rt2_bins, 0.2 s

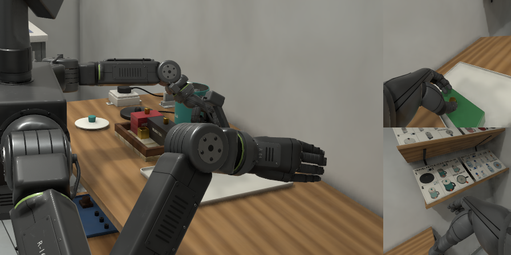R 451 -323 348, 57 69 -45, 80 -58 13, 81, tips 13 -10 103, 18 89 104, 3 90 105, -11 90 102, -24 88 86. L 578 402 107, 0 -34 -94, -99 15 -5, 26, tips 13 -20 105, 20 -59 105, 5 -58 105, -8 -34 55, -18 -33 50. Base. Camera -1 -1164 724, 30 89 -34, 95 -31 5

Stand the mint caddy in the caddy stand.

0 128 128 128 128 128 128 0 128 128 128 128 128 128 128 128 128 128 128 128 128 128 128 128 128 116 128 128 128 183 128 126 128 128 129 128 128 130 128 128 128 128 128 128 128 128 128 128
